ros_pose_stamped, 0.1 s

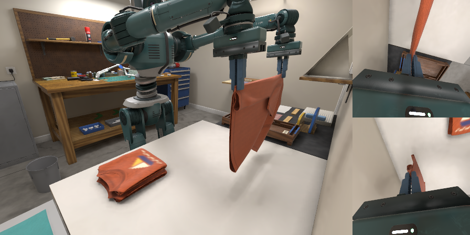R 639 -210 361, 14 0 -99, -99 1 -14, 4. L 643 190 358, 13 0 -99, -99 1 -13, 4. Base. Camera 821 -625 430, -65 68 -35, 72 69 1
right_pose: {position: {x: 0.6386, y: -0.2096, z: 0.3606}, orientation: {x: -0.700, y: 0.711, z: -0.048, w: 0.048}}
right_gripper: {position: 0.0041}
left_pose: {position: {x: 0.6435, y: 0.1897, z: 0.3584}, orientation: {x: -0.704, y: 0.707, z: -0.045, w: 0.047}}
left_gripper: {position: 0.0041}
base: {forward: 0.0000, left: 0.0000, turn_left: 0.000}

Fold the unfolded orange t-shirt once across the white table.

right_pose: {position: {x: 0.6384, y: -0.2098, z: 0.3608}, orientation: {x: -0.700, y: 0.711, z: -0.048, w: 0.048}}
right_gripper: {position: 0.0053}
left_pose: {position: {x: 0.6433, y: 0.1900, z: 0.3586}, orientation: {x: -0.704, y: 0.707, z: -0.045, w: 0.047}}
left_gripper: {position: 0.0000}
base: {forward: -0.0002, left: 0.0000, turn_left: 0.000}
